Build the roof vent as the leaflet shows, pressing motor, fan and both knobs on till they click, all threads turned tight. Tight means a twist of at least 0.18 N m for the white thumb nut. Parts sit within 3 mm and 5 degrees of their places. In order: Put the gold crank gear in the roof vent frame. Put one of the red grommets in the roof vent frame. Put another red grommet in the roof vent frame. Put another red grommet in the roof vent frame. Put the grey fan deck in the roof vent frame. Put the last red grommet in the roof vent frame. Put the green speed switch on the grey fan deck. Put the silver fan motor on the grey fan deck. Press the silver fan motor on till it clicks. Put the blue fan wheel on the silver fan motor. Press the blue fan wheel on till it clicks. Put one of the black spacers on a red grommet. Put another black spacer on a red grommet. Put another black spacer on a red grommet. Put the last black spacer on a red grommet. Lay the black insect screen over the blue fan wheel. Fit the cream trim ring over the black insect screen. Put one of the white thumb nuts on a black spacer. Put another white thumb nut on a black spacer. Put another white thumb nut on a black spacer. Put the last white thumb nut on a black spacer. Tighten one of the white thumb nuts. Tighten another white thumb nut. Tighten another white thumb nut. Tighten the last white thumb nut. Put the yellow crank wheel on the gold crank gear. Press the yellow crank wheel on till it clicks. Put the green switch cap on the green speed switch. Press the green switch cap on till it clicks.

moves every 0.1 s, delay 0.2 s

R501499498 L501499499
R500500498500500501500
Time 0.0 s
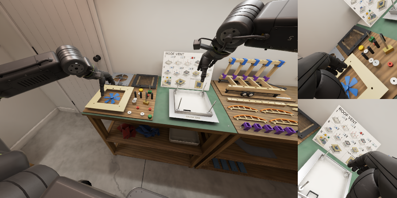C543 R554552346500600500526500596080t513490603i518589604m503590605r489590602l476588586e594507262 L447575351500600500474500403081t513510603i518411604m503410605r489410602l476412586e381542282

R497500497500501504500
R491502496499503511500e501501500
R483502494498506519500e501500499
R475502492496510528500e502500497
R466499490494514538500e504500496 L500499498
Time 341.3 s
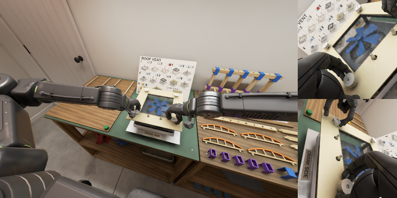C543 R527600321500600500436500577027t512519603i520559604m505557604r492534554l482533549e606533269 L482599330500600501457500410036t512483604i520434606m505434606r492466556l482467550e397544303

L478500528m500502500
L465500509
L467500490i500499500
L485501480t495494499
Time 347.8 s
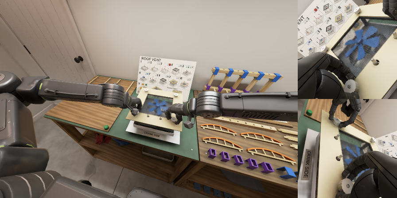C542 R527600321500600500436500577028t512519603i520560604m505560605r492534554l482533549e605533270 L482599333500600500455500411021t512479605i520445605m505445606r492466556l482467550e397544304

L500500499500539500500t502485497i499505498m500509497r500500498l500500498
L500500500500544499500t502479494i498507497m500512495l501500498
L500499500500546499500t501478493i499509497m499513495r500500497
L500499500500546499500t499484495i499508498m499510496l501499498
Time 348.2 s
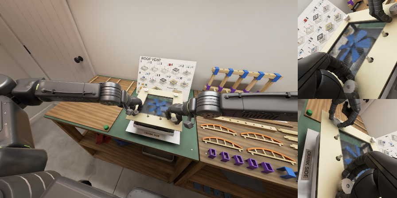C542 R527600321500600500436500577028t512519603i520560604m505560605r492534554l482533549e605533270 L482599333499600499430499428018t514477604i520447605m505446605r492466555l482467549e393545300

L500499500501547499500t496484495r500500498l501500498e501500501
L500499499501547499500t494482494i499510497m501510496r500500498
L500500499500547499500t493480492i498512495m501511495r500500498l500500498
L500500499500545499500t493478491i498513495m501512495r500500498l500500498
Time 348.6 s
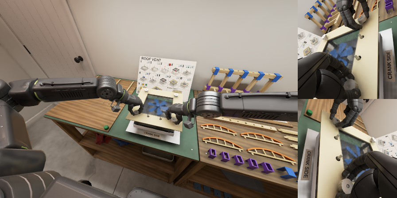C543 R527600321500600500436500577028t512519603i520560604m505560605r492534554l482533549e605533270 L482599333499600499405499469016t518475604i520446605m504447605r492466552l483467547e392546300

L501499499500534499500t492478491r500500498
Lr500500498l500500498
Lt489479491m500513494r500500498
hold
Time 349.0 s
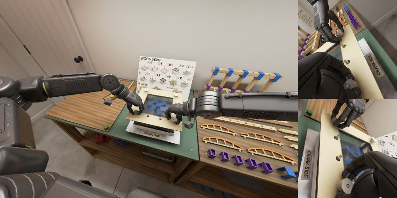C543 R527600321500600500436500577028t512519603i520560604m505560605r492534554l482533549e605533270 L482599332500600500401500512014t519474604i520448605m504447605r492466550l482467545e395547303

hold
Lt488479491i498510497r500499499l500499499
L501500501500503500500
L500500501500514500500t487479491
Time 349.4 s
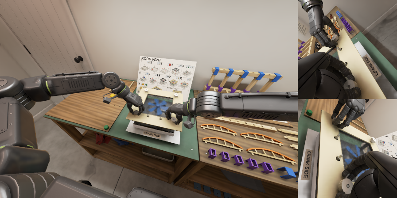C542 R527600321500600500436500577028t512519603i520560604m505560605r492534554l482533549e605533270 L482599332500600500401500516014t519474604i520449604m503447605r492467549l482467544e396547303

L500500501500527500500
L500500501500538500500i499510496r499499499l500499500e521500518
L500500501500544500500
L500500501500546500500
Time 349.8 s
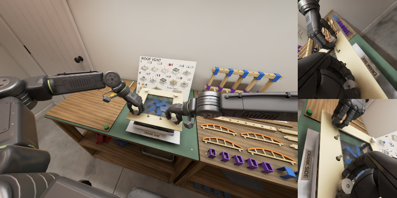C542 R527600321500600500436500577028t512519603i520560604m505560605r492534554l482533549e605533270 L482599333500600500405500531014t518474604i520448605m503447605r492466548l482466543e399548306

L501500501500545500500t487479490i498508496m502514493r500499500e532493522
L501499501500533500500
L501499502500520500500i499506498
Lt487480491m499513494
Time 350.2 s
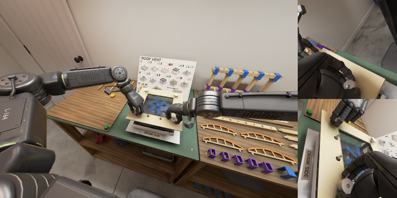C542 R527600321500600500436500577028t512519603i520560604m505560605r492534554l482533549e605533270 L481599332500600500429500571012t518473603i520451603m505446605r491465547l482465543e407547312

hold
hold
hold
L501500501500500500500
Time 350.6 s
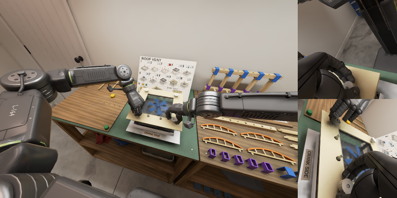C542 R527600321500600500436500577028t511519603i520560604m505560605r492534554l482533549e605533270 L481599332500600500438500578011t518472603i520451604m507446605r491464547l482465543e409546313

hold
Li499504499m498514494
hold
Li499501499m499515493
L503500502t493488496i500501500m500510496
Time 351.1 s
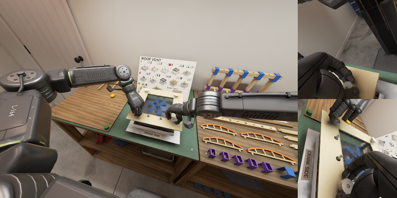C542 R527600321500600500436500577028t511519603i520560604m505560605r492534554l482533549e606533270 L481599332500600499438501578010t517472603i520453603m506446605r491464547l482465543e408546313

L505500503t498497499i501500500m500503499
L505499503500493500500t500501500i500499500m500499500
L505499503500473501500t499501500i500498500m500499500
L504500502500452501500t498502500i499498500m500498500e470496478
L503500502500436501500t497502500i500498500m500498500e462495470
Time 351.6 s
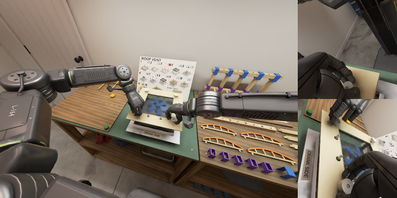C542 R527600321500600500436500577028t512519603i520560604m505560605r492534554l482533549e605533270 L481599332500600499435501576013t519474604i521451604m505444606r491464547l482465543e407546312

L503500501501429500500t496507500i500492500m500493499r500500501l500500501
L503499501501427499500t495508500i500490500r500501504l500502504
L503499501501427498500i499490501r500501503l500501503e476489474
L503499500500429498500i499495501m500499500r500501505l501502504e483493482
